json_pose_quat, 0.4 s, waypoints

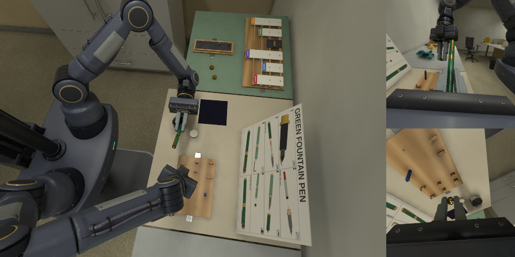R 486 -31 149, 0 45 -90, -92 35 17, 13. L 452 130 166, 0 -100 0, -100 0 0, 13. Base. Camera 575 -185 895, -9 40 -91, 99 14 -4
{"right": {"position": [0.486, -0.031, 0.149], "rotation": [0.128, -0.537, 0.812, 0.190], "gripper": 0.013}, "left": {"position": [0.452, 0.130, 0.166], "rotation": [0.499, 0.499, -0.498, 0.503], "gripper": 0.013}, "base": [0.000, 0.000, 0.000]}

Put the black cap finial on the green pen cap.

{"right": {"position": [0.473, -0.025, 0.190], "rotation": [0.262, -0.762, 0.561, 0.188], "gripper": 0.010}, "left": {"rotation": [0.496, 0.503, -0.502, 0.499], "gripper": 0.008}}
